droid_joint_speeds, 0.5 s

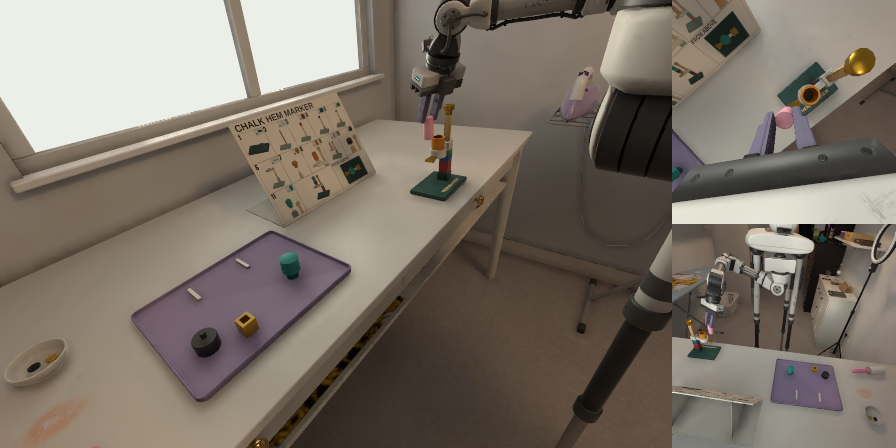R joints 111 108 -83 114 -88 76 46, 570 -395 233, 25 -25 -93, -64 -77 4, 24. Torso joints 626. Base. Camera 368 419 436, 46 -72 -52, -87 -47 -11

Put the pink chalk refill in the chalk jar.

[0.02, -0.02, -0.01, -0.03, 0.01, -0.01, -0.04, 0.81, 0.000, 0.000, 0.000, 0.000]
